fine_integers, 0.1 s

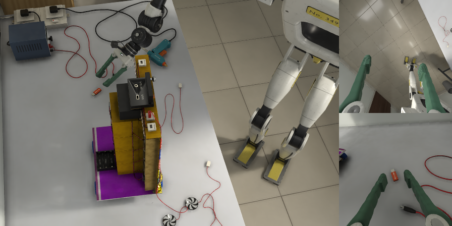R 517 -757 58, 78 -30 -56, -38 -93 -3, 46. L 580 477 654, 0 0 -100, 0 -100 0, 124. Camera 1373 29 1580, -48 -25 -84, -53 85 5
51727,-75692,5802,25886,-5245,13907,4564,57993,47701,65420,31409,4,6,12400

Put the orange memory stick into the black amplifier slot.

51701,-75700,5859,26442,-2856,14880,4564,58024,47710,65409,31418,5,-1,12400
